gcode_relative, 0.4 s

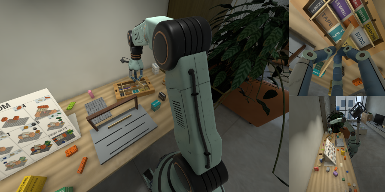R 519 -91 1083, -2 8 -100, 13 -99 -9, 0, tips 0 -10 146, 6 4 145, -4 4 146. Base. Head -34 49. Camera 37 166 1529, 55 -37 -75, -56 -83 0

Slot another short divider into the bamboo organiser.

G91 G1 X39.6 Y-28.4 Z-45.8 A1.0 B0.2 C-19.5 S22.0
